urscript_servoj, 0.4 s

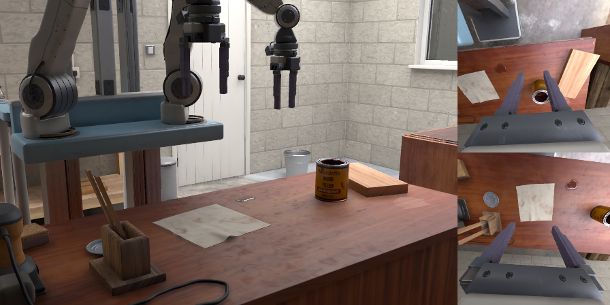R joints -37 15 90 0 75 37, 606 65 311, 0 0 -100, 0 100 0, 80. L joints 57 -1 126 0 55 -57, 436 429 236, 0 0 -100, 0 100 0, 42. Torso joints 818. Camera 1494 -463 403, -81 54 -22, 55 83 0
servoj([-0.6540, 0.2627, 1.5746, -0.0003, 1.3038, 0.6540]) # right
rq_move(0) # right
servoj([1.0016, -0.0140, 2.1963, -0.0006, 0.9598, -1.0009]) # left
rq_move(121) # left
set_torso([0.818])

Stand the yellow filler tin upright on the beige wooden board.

servoj([0.7906, 0.1667, 2.1233, -0.0002, 0.8517, -0.7905]) # left
